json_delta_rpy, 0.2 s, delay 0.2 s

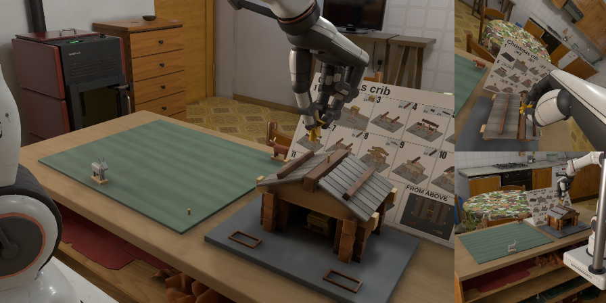R 588 -120 252, 1 0 -100, 96 -28 1, 4, tips 21 55 176, 33 81 177, 8 80 177, -14 61 80, -31 59 72. Base. Camera -101 -455 502, 72 57 -39, 62 -78 1

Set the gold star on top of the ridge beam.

{"arm": {"position": {"x": 5.0, "y": -10.7, "z": -6.6}, "rotation": {"roll": 0.1, "pitch": -0.1, "yaw": 7.7}, "grip": 0.00}}
